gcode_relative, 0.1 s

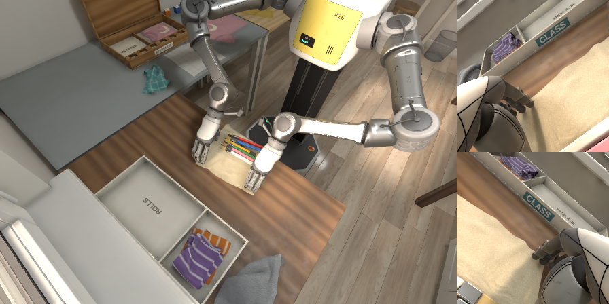R 699 -90 16, 0 0 -100, 99 16 -1, 104, tips 9 -10 133, 25 113 135, 7 113 135, -11 113 132. L 666 120 16, -1 1 -100, -100 -9 1, 104, tips 9 10 133, 25 -112 135, 6 -113 135, -12 -113 131. Base. Camera 1082 261 774, -46 -31 -83, -63 77 6

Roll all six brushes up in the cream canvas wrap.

T1 G91 G1 X0.7 Y0.1 Z0.0 A0.0 B0.0 C-0.3 S103.4
T2 G91 G1 X2.1 Y0.3 Z0.0 A-0.2 B0.0 C-0.2 S103.7
